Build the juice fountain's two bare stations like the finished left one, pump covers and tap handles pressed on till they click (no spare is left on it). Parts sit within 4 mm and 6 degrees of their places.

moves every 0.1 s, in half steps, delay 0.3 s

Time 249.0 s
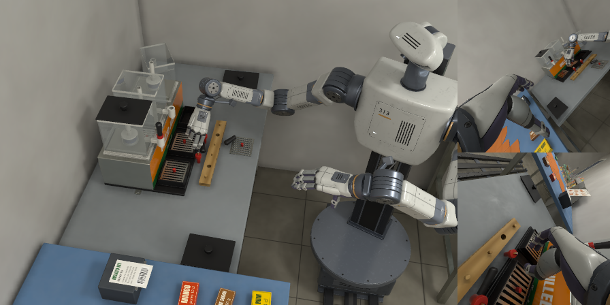C546 R471855597469595499497498400037t515521624i523572626m506573625r490540566l479539559e558837636 L562768466469593519580536452096t515512623i521394624m504394625r487393622l472396602e657782456

hold
R499500498
hold
hold
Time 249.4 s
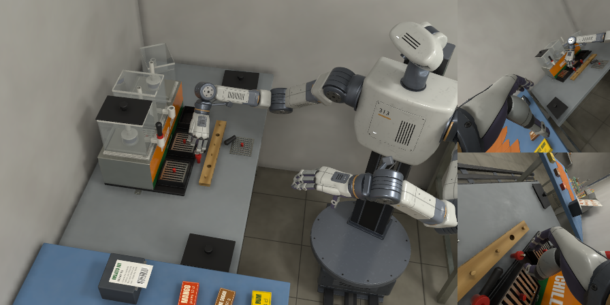C546 R472860596473596498508500400037t515521624i523572626m506573625r490540566l479539559e555836636 L562768466469593519580536452096t515512623i521394624m504394625r487393622l472396602e657782456

R500500500500498500500
hold
hold
hold
hold
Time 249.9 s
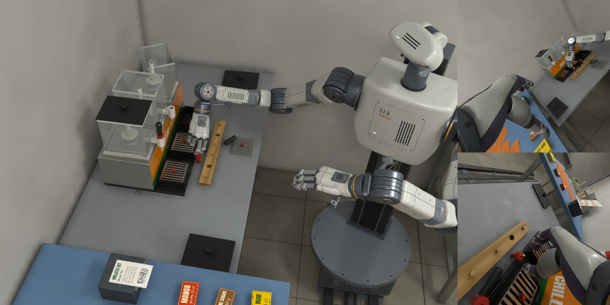C546 R472860596473596498509500400037t515521624i523572626m506573625r490540566l479539559e555835636 L562768466469593519580536452096t515512623i521394624m504394625r487393622l472396602e656782456

R500502500
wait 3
R500522500
R501542497500502500500
R502556499
